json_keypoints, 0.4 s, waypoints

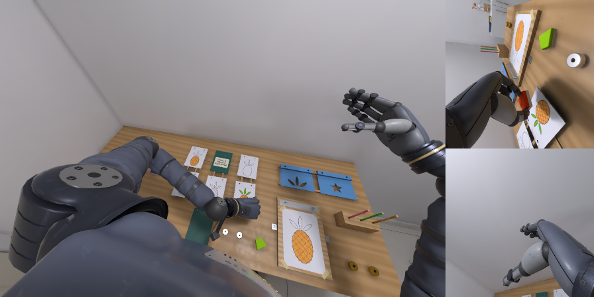R 512 -70 505, -4 100 -4, 99 5 15, 96, tips 15 -12 123, 21 106 124, 4 106 125, -13 107 122, -28 104 102. L 352 45 70, 62 10 -78, -16 99 0, 18, tips 15 -23 124, 16 -68 126, 6 -45 62, -10 -43 56, -22 -42 51. Base. Camera 115 39 719, 53 32 -79, 51 -86 0
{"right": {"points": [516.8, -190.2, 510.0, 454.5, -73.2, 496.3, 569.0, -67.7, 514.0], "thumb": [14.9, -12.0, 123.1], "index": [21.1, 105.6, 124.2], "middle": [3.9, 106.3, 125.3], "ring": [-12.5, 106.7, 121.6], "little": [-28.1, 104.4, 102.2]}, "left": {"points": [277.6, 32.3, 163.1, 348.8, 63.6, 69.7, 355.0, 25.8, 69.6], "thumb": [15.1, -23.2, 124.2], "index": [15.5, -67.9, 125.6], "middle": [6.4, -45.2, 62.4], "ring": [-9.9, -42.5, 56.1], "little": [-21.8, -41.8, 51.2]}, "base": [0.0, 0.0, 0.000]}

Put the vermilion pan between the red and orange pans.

{"right": {"points": [516.7, -190.2, 510.0, 454.5, -73.1, 496.2, 569.0, -67.6, 514.0]}, "left": {"points": [225.7, 164.7, 178.8, 286.7, 210.8, 85.6, 297.6, 190.5, 85.6], "thumb": [16.0, -37.7, 120.3], "index": [17.3, -53.4, 121.9], "middle": [6.4, -44.4, 62.9], "ring": [-10.0, -42.7, 55.8], "little": [-21.4, -41.8, 51.2]}}
